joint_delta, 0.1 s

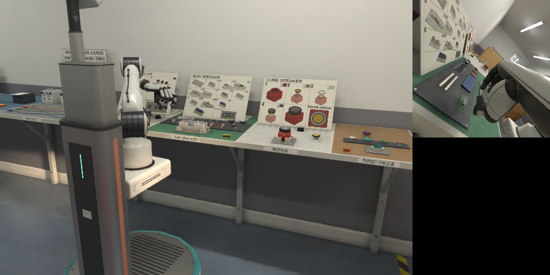R joints -39 45 63 -109 144 59, 618 195 91, -6 -47 -88, 18 -88 45, 9, tips 24 45 155, 25 88 157, 9 62 105, -14 57 94, -30 56 84. Torso joints 350. Base. Camera -1007 -927 493, 84 45 -29, 47 -88 0

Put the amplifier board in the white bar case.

R503509511533464548500t500500501i500499500m500500500r500500500l500500500 B500500500
